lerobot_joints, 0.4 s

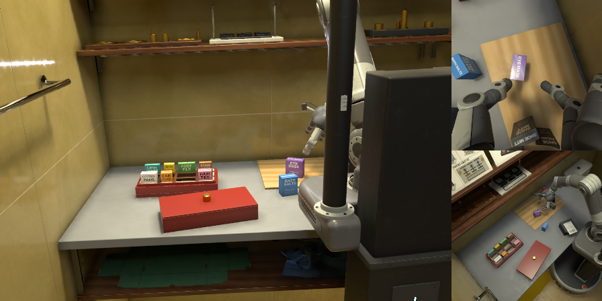R joints -20 25 -39 117 42 60 -47, 580 4 124, 24 39 -89, 89 -45 4, 58, tips 0 -42 176, 30 125 157, 0 39 179, -30 124 157. Torso joints 721. Camera -865 492 606, 95 -11 -31, -13 -99 -4
{"j1.pos": -20.3, "j2.pos": 25.1, "j3.pos": -39.0, "j4.pos": 117.4, "j5.pos": 42.5, "j6.pos": 59.9, "j7.pos": -46.6, "grip.pos": 38, "thumb_x.pos": 0.0, "thumb_y.pos": -41.9, "thumb_z.pos": 176.2, "index_x.pos": 30.3, "index_y.pos": 124.9, "index_z.pos": 156.8, "middle_x.pos": 0.0, "middle_y.pos": 39.1, "middle_z.pos": 178.5, "ring_x.pos": -30.3, "ring_y.pos": 124.4, "ring_z.pos": 156.9, "t1.pos": 720.5}

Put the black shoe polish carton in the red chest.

{"j1.pos": -11.3, "j2.pos": 28.9, "j3.pos": -42.5, "j4.pos": 113.8, "j5.pos": 38.8, "j6.pos": 66.4, "j7.pos": -53.3, "grip.pos": 38, "thumb_x.pos": 0.0, "thumb_y.pos": -42.0, "thumb_z.pos": 176.1, "index_x.pos": 30.3, "index_y.pos": 124.8, "index_z.pos": 156.9, "middle_x.pos": 0.0, "middle_y.pos": 39.2, "middle_z.pos": 178.4, "ring_x.pos": -30.3, "ring_y.pos": 124.0, "ring_z.pos": 157.4, "t1.pos": 720.1}
